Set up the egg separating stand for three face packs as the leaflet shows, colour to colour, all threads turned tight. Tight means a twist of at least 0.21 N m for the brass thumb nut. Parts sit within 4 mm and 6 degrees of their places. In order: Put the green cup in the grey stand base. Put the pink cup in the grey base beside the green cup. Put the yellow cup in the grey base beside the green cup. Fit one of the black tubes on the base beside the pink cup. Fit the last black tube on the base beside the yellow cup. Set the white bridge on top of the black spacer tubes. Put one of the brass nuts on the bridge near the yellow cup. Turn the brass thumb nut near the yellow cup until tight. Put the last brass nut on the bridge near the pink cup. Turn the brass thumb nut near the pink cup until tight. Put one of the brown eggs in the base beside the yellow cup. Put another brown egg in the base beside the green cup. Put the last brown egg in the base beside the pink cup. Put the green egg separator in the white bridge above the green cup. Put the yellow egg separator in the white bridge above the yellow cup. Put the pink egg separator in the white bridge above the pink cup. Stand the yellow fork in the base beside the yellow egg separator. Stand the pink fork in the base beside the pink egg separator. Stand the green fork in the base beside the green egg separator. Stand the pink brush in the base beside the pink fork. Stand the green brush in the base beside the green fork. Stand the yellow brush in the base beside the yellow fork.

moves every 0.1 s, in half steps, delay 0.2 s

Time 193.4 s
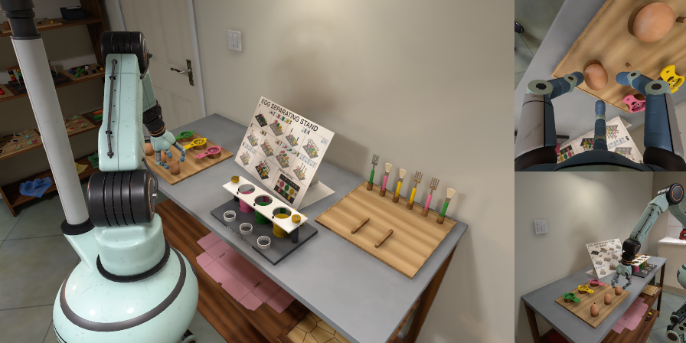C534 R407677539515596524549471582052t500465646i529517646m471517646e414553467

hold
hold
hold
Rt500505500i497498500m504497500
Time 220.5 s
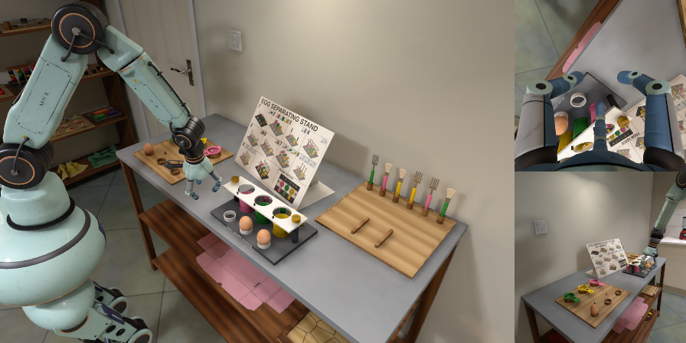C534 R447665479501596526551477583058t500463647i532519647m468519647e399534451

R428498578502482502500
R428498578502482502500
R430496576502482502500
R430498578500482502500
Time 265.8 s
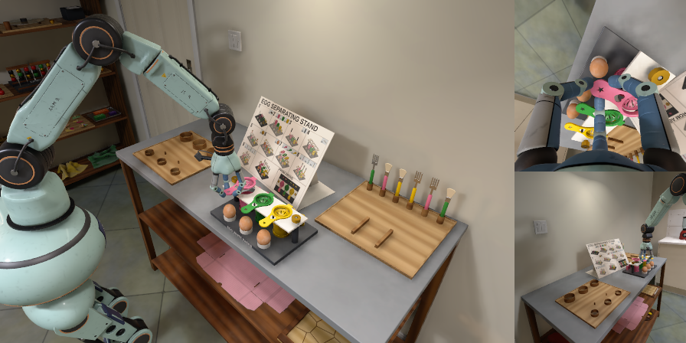C534 R471661467501600501573498568027t500480645i520511646m480511646e407541453

R500518500t500508497i482493491m518493492
R500516498
R498514498
R498508500
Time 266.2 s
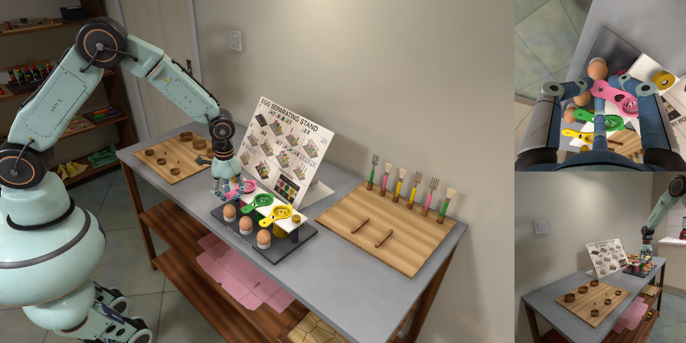C534 R471665467502600502573497568027t500480645i520511646m480511646e409543453

R500504500
hold
hold
Rt500506497i487495494m514495494
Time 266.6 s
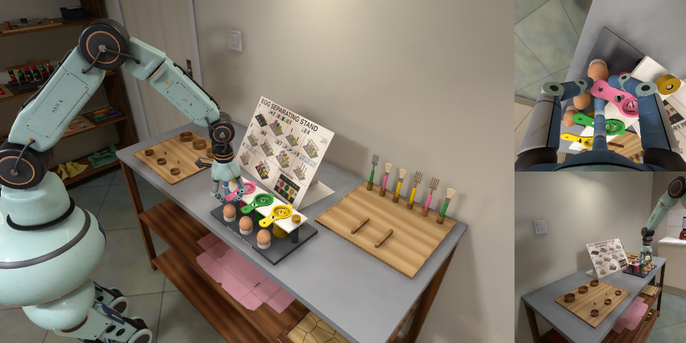C534 R471667467502600502573497568027t500480646i520510646m480511646e409544453

Rt500502499i495498498m505498498
Rt500499500i501500500m499500500
Rt500497500i502502500m497502500
Rt500495500i504502500m496502500
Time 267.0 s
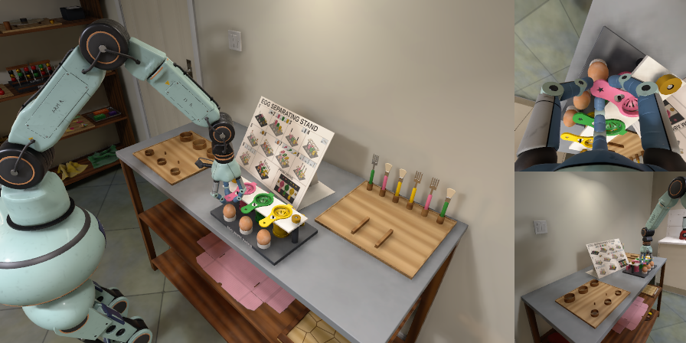C534 R471667467502600502573497568029t500480646i520511646m479511646e410544453

Rt500493500i504503500m496503500
Rt500494501m498502500
Ri501502500
hold
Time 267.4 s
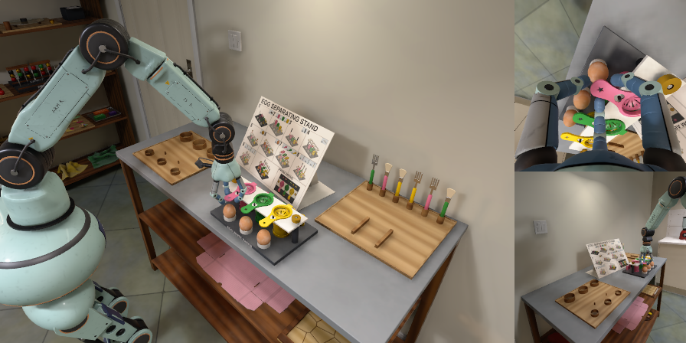C534 R471667467502600502573497568039t500473646i524513646m475513646e409544453

hold
R500488500
R498474504t500494500i506503500m495504500
R496464520t500482500i516509500m484510500
R491462543t500481500i517509500m484510500
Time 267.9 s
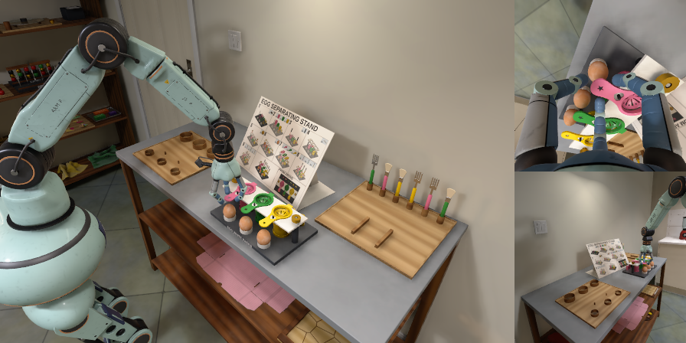C534 R471665467502600502573497568042t500471647i525515646m475514646e409543453

R488464569
R485468586498498502500m494503500
R484472596
R482474600i501501500
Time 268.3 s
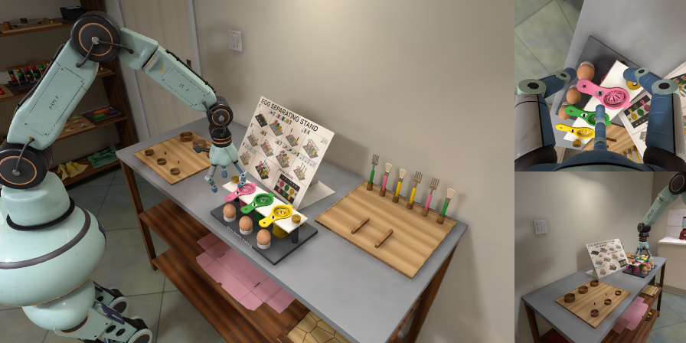C534 R469658478502600502573498568079t500452647i541523646m459524646e404540456

R480482602500498500500
R480490602500498502500
R484498596500498502500
R485504586
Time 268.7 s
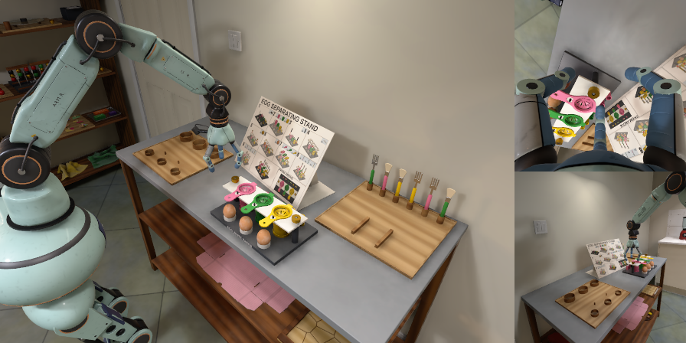C534 R464653499501600501572499569081t500451647i542524646m458524647e401540465

R487506563
R493502539500500500500
R497502516
R500500504
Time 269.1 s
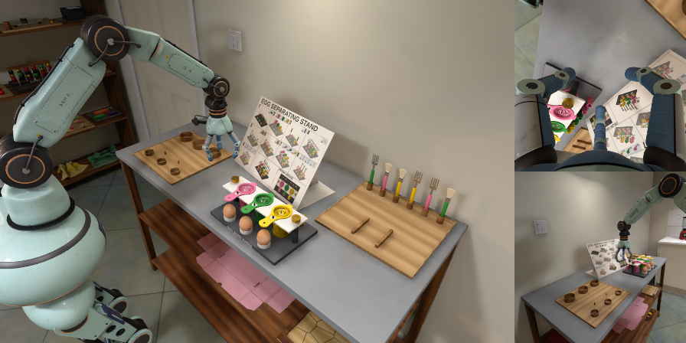C534 R461653516500600500572500570081t500451647i542524646m458524647e400544473

R500500500
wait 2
B500499500
B501497500
B501494500
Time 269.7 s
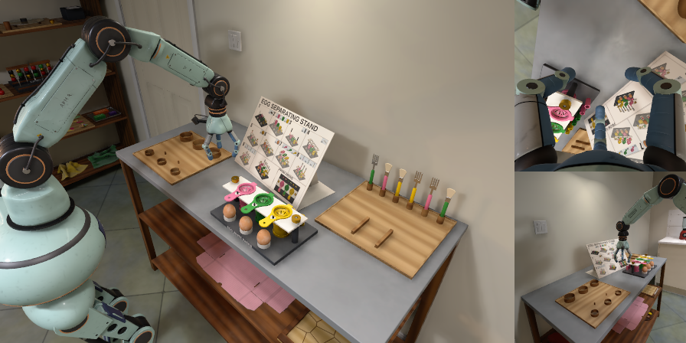C534 R461653517500600500572500570081t500451647i542524646m458524647e401545475

B501492500
B501490500
B502488500
B502486500
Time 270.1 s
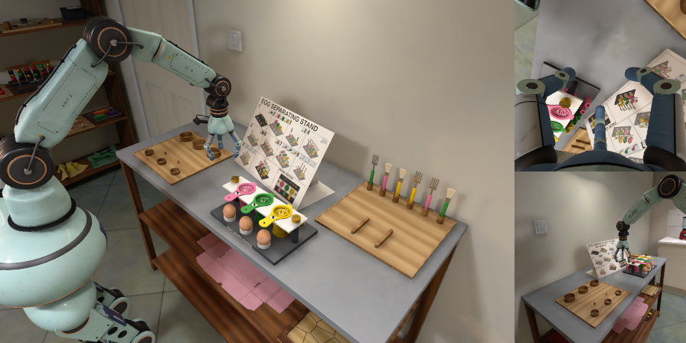C534 R463653516500600500572500570081t500451647i542524646m458524647e402545473

B503484500
B503482500
B503480500
B503478500
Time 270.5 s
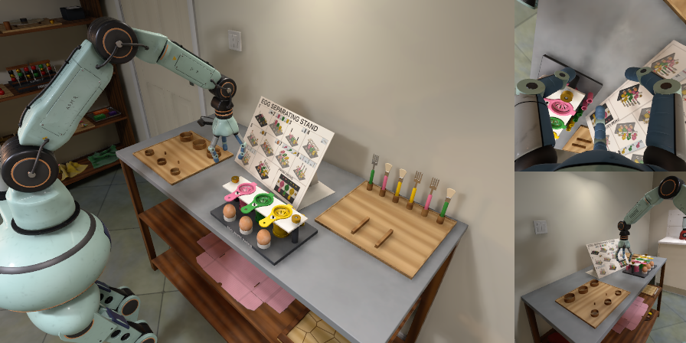C534 R468653512500600500572500570081t500451647i542524646m458524647e407545470

B504476499
B504474499
B505472500
B505471500
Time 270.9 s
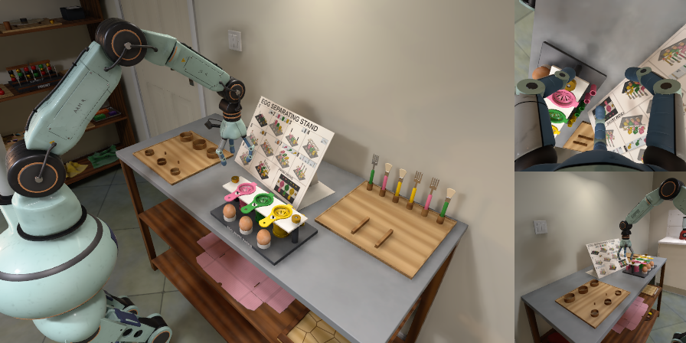C534 R475653506500600500572500570081t500451647i542524646m458524647e415545464

B505469500
B505468500
B505466500
B505466500
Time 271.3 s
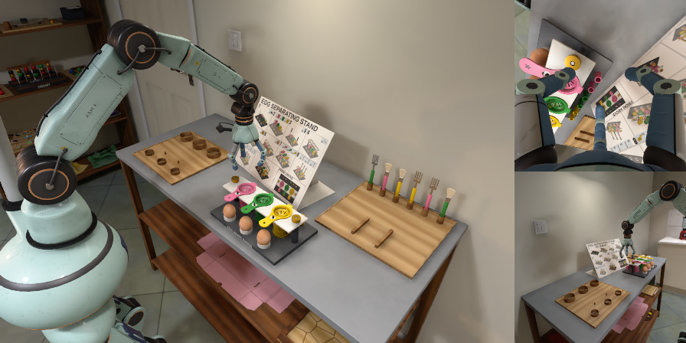C534 R486653499500600500572500569081t500451647i542524646m458524647e425545457

B505465499
B506463499
B506462500
B506462500
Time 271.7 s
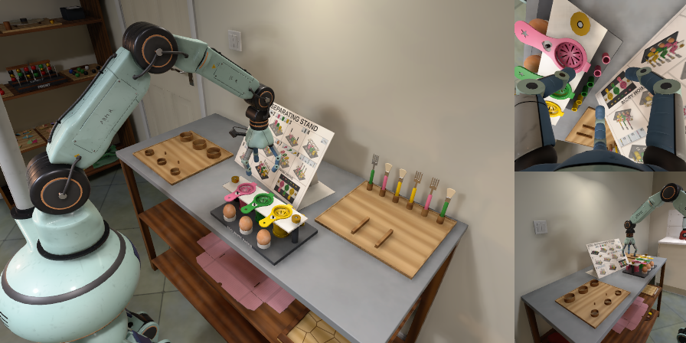C534 R498653490500600500572500569081t500451647i542524646m458524647e437545448

B506461500
B506460500
B507460500
B507460499
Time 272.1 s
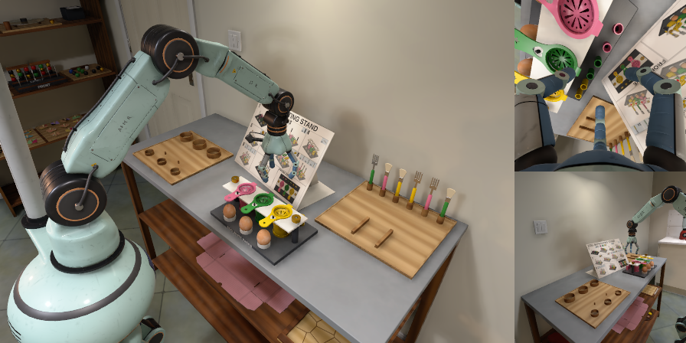C534 R512653480500600500572500569081t500451647i542524646m458524647e451545438

B506459499
B506459500
B506459500
B507459500
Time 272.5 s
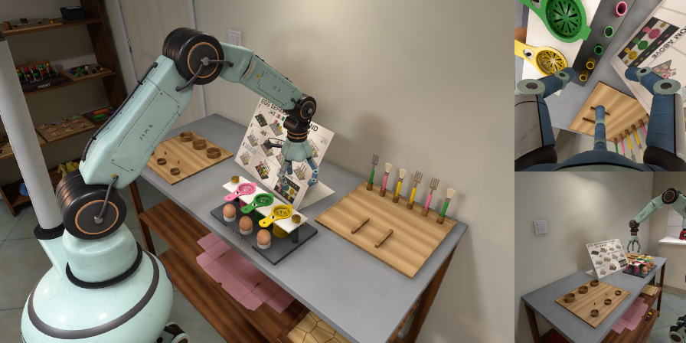C534 R526653470500600500572500569081t500451647i542524646m458524647e465545427

B507459500
B506461500
B506461499
B506461499
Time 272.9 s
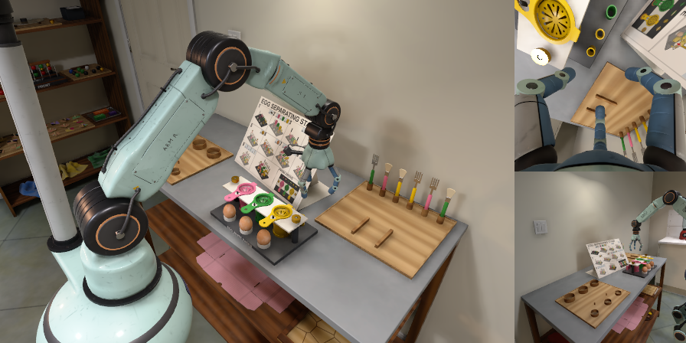C534 R541653459500600500572500569081t500451647i542524646m458524647e480545417

B506462500
B506463500
B506464500
B505466500
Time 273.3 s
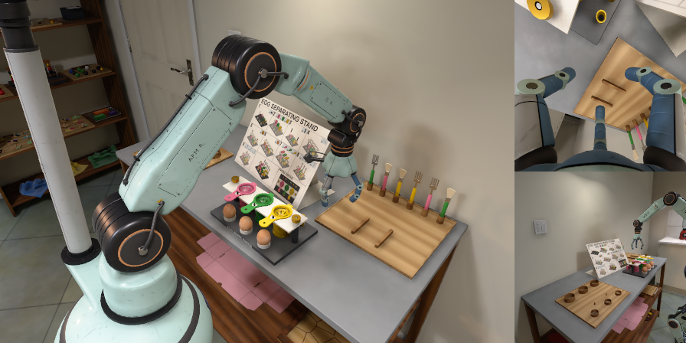C534 R555653449500600500572500569081t500451647i542524646m458524647e494545407

B505467500
B505467499
B505469499
B505470500
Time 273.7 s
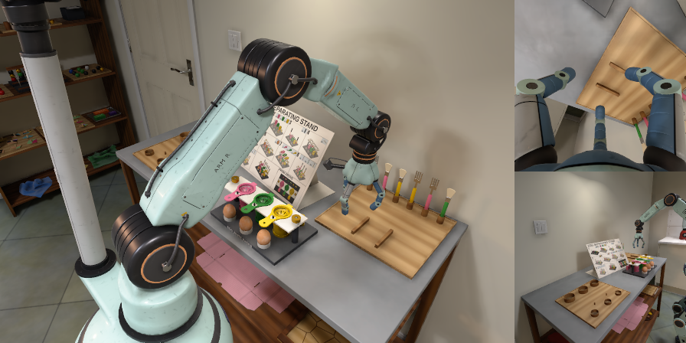C534 R567653440500600500572500569081t500451647i542524646m458524647e506545398

B504472500
B504474500
B504476500
B504478500
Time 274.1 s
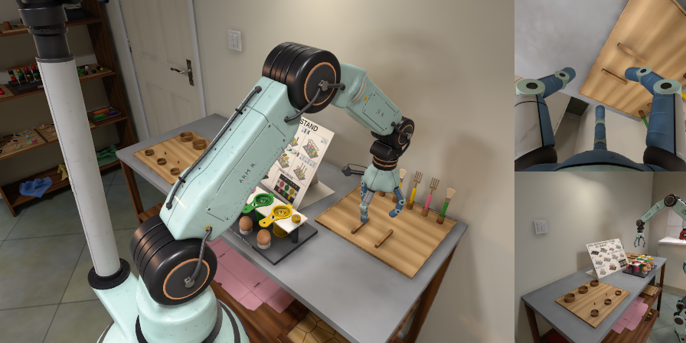C534 R578653432500600500572500569081t500451647i542524646m458524647e517545390

B503480500
B503482500
B502483500
B502485500
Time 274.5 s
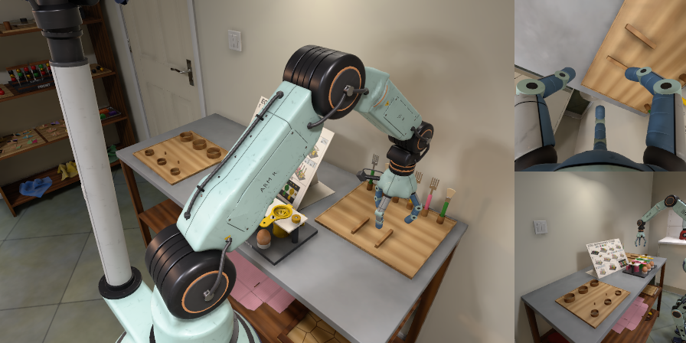C534 R586653426500600500572500569081t500451647i542524646m458524647e525545384

B502487500
B502490500
B501492499
B501494499
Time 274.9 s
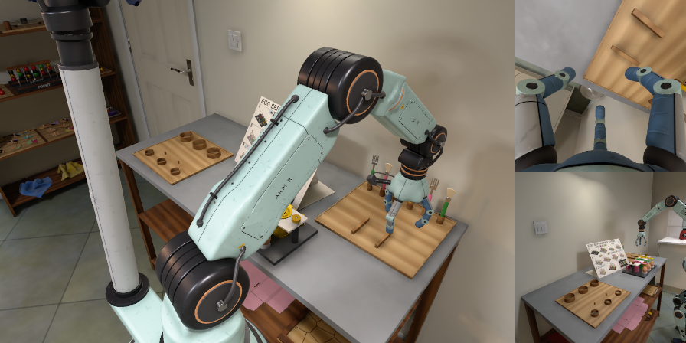C534 R591653422500600500572500569081t500451647i542524646m458524647e530545380

hold
hold
hold
hold
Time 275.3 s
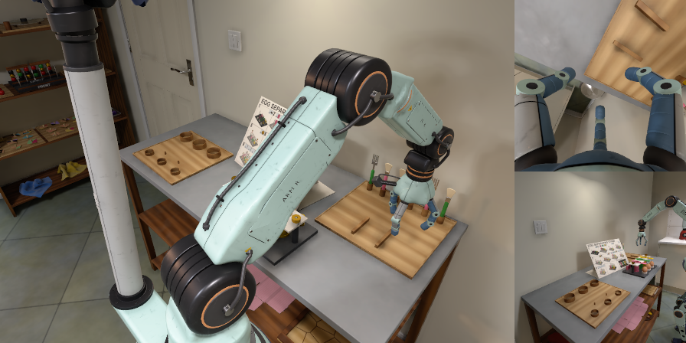C534 R593653420500600500572500569081t500451647i542524646m458524647e532545378

hold
hold
R499504510
R498510522
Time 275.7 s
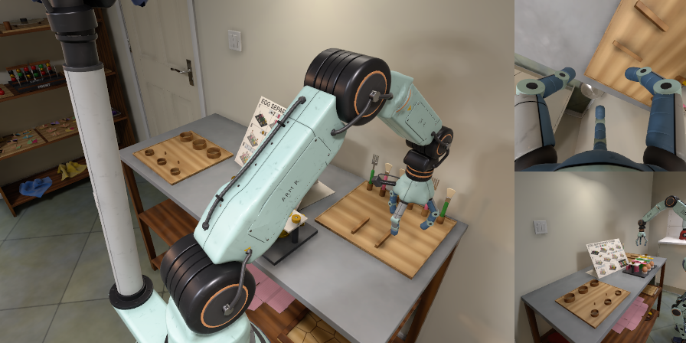C534 R593653420500600500572500569081t500451647i542524646m458524647e532545378

R499518540
R499526558
R498538572500498500500
R496548579
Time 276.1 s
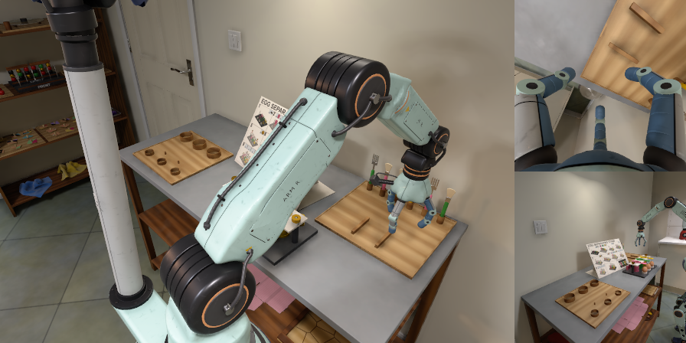C534 R593655425500600500572500569081t500451647i542524646m458524647e533548381

R496554577
R498558572
R497556564
R498550554
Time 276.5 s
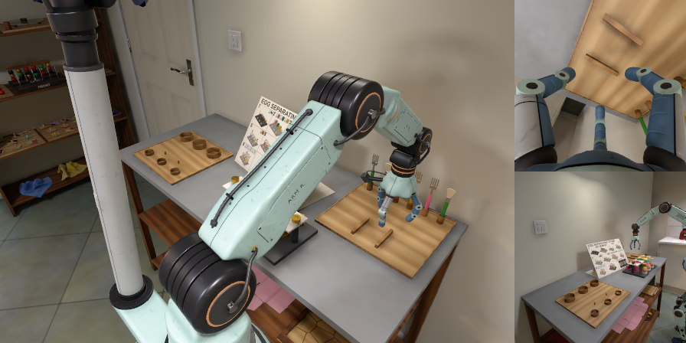C534 R592665441500600500572501569081t500451647i542524646m458524647e536560391

R499534538
R498522522
R499510510
hold
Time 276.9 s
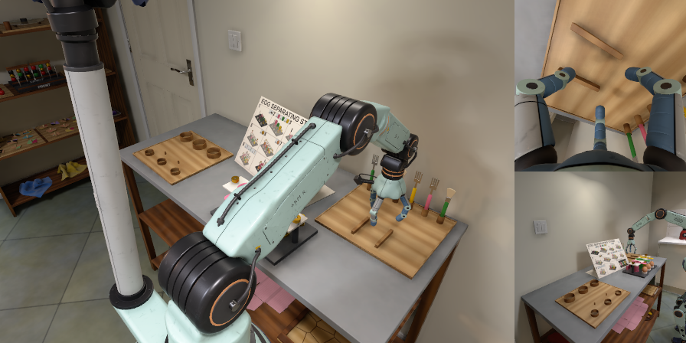C534 R592675453500600500572501569081t500451647i542524646m458524647e538572399

hold
hold
R500512500500498500500
R500526500
R500534500
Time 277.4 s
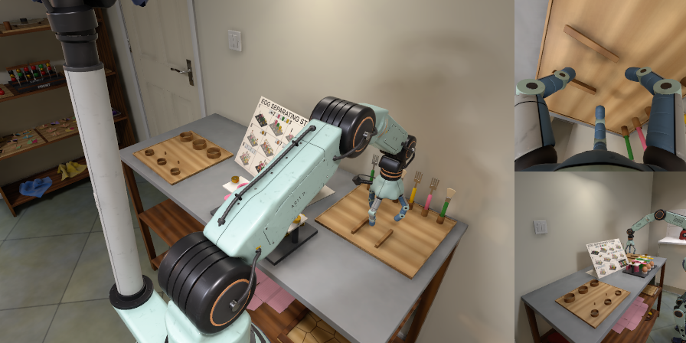C534 R592676454500600500572500570081t500451647i542524646m458524647e538573400

R502534500
R502532500
R500526500
hold
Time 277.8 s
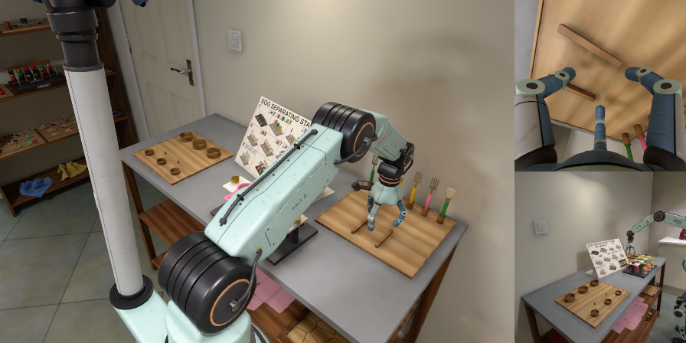C534 R592683454500600500571500570081t500451647i542524646m458524647e539577401

R500504500
hold
hold
R498500498
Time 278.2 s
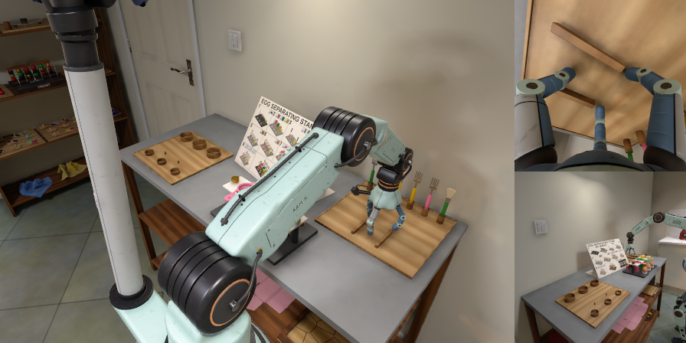C534 R592686454500600500571500570081t500451647i542524646m458524647e539579401

R496500496
R494500495
R491500493
R491500491
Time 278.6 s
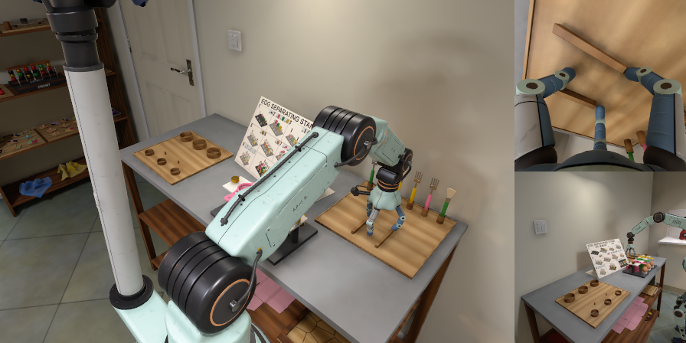C534 R591686453500600500571500570081t500451647i542524646m458524647e539579401

R489498491m499500500
R487500487
R485500485
R485498487i501498500
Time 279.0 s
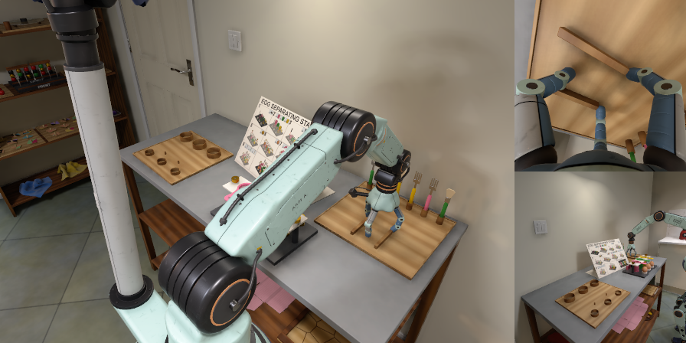C534 R589686452500600500571500570083t500451647i543526646m457526647e539576400

R487500487
R489500489i501497500
R491500491m500498500
R491500493
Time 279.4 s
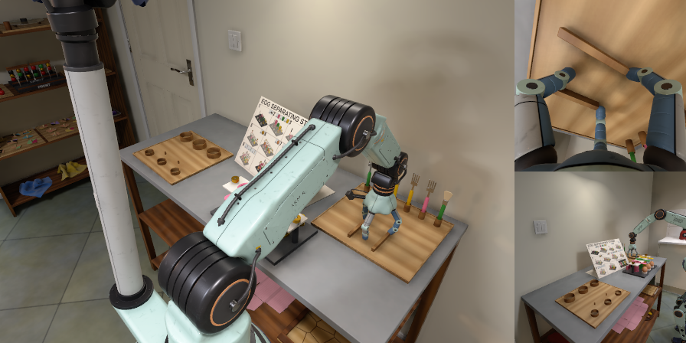C534 R587686449500600500571500570083t500451647i543526646m457526647e538572399

R494500495
Ri500497501
Rm500498500
hold
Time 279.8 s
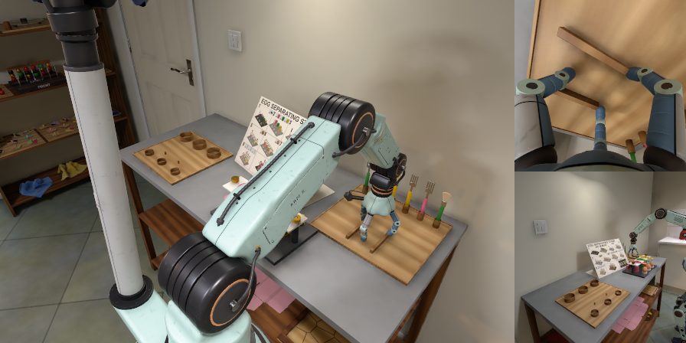C534 R585686447500600500571500570083t500451647i543525646m457525647e537571399

hold
hold
Ri499499500
Ri499499499m501500500
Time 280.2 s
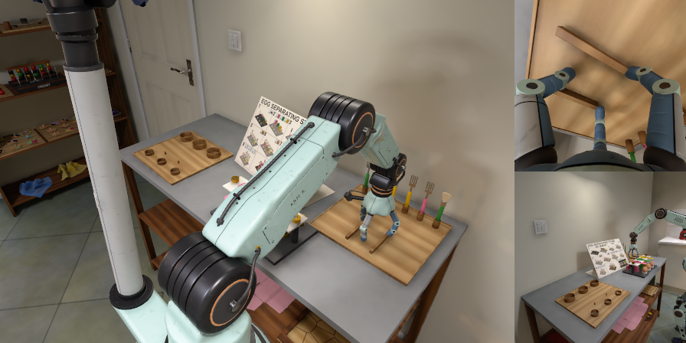C534 R585686447500600500571500570082t500451647i543524647m457524647e537571399

R500498500m500501500
R502494502i499500499
R504488504
R504482504i500501500
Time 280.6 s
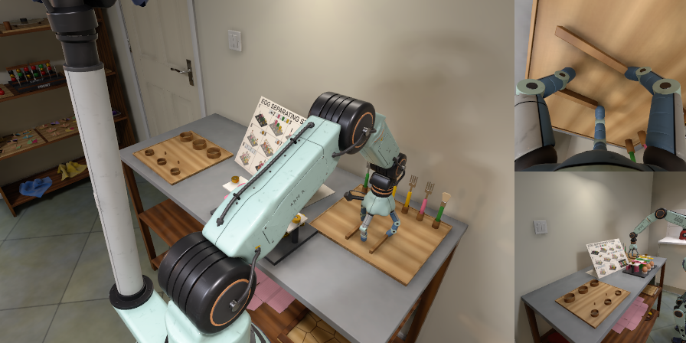C534 R585686447500600500571500570082t500451647i543523647m457524647e537570399

R504476504500498500500t500507500i493497500m506497500
R511470507498490498500t500512500i489495500m510494500
R519464514496482494500t500512500i489494500m510494500
R528454522495474492500t500512500i490494500m510494500
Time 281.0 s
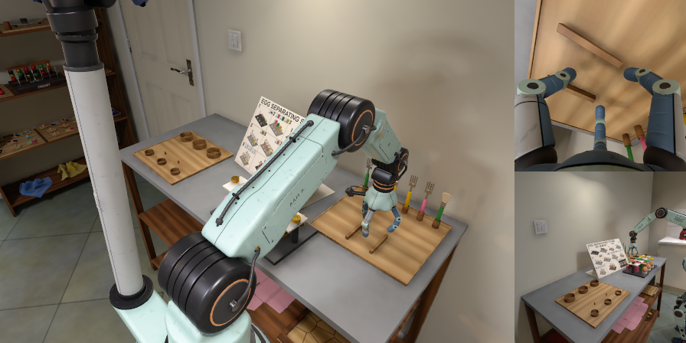C534 R586682448500600500570500571076t500454647i539522646m459523647e537569398

R534446527495468490500t500512500i490494500m511494500
R539442529495466488500t500512500i490494500m511494500
R539444529497466488500t500505500i496498500m506497500
R539444529497466488500t500504500i496498500m505497500
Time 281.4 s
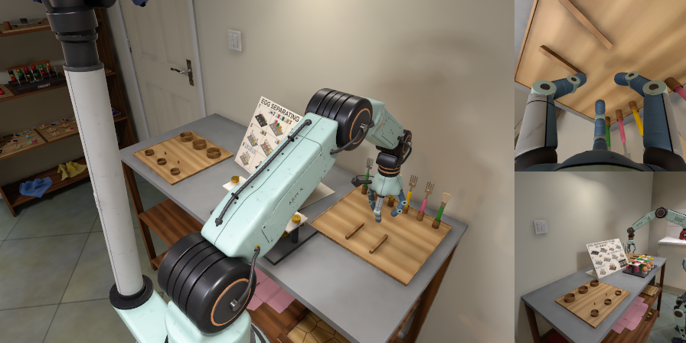C534 R593671453507600497554499584046t500470647i527515646m472516647e536569399

R539442529497466488500t500503499i497498499m503498499
R537442529499466488500t500507498i492495497m508495497
R538444527499468488500t500503499i497498499m504498499
R534454523499472490500t500505498i494496497m507496497
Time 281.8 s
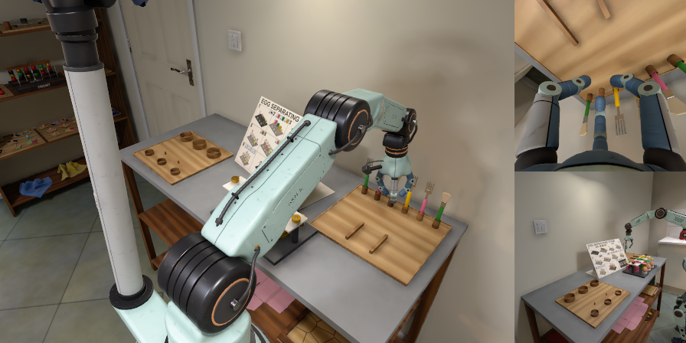C534 R601659459516599498531497595033t500476646i521512646m478512646e535570400

R530466522501474492500t500497501i503502502m497502502
R528476520501474492500
R528484520501474490500
R532488523501472490500t500498501
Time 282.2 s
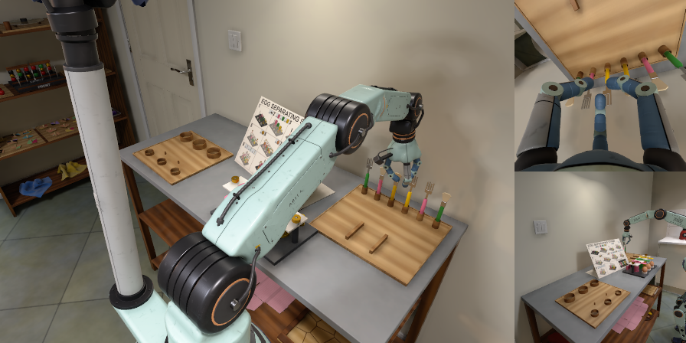C534 R608649465523597502509495599025t500479645i518510645m482510645e536572401

R536492525503468490500
R536496525505468490500
R532498521503472490500
R523498516503480494500
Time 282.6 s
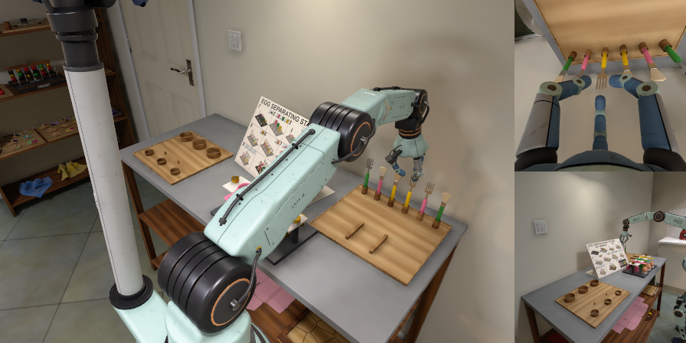C534 R616647470528595509487494599032t500476647i521512647m479512647e538577402

R515500511502488496500
hold
hold
hold
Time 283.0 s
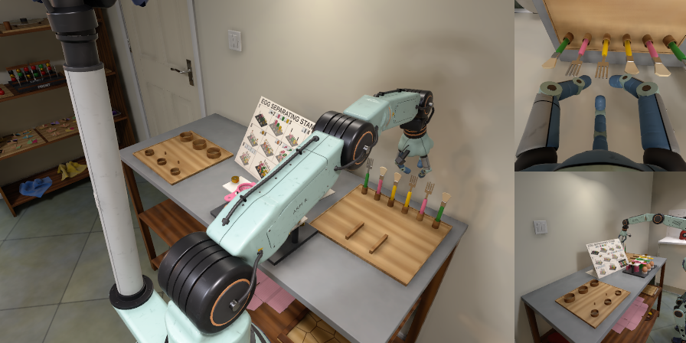C534 R620646473531594515474494596032t500476647i521512647m479512647e540582402

R496508496500500502500
R491518493
R491532493
R494546497
